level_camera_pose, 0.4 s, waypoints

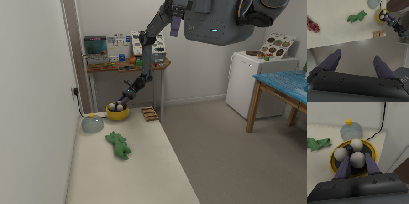R -242 677 1326, -65 47 -60, -69 -1 73, 42. L 82 117 873, -15 97 18, 9 -16 98, 94. Base. Camera 760, 0 45 89, 100 1 0
R439669581435547440431499573042 L520529468485597518509484598094 B500500500

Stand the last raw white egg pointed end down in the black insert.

R440669582435547440431499573046
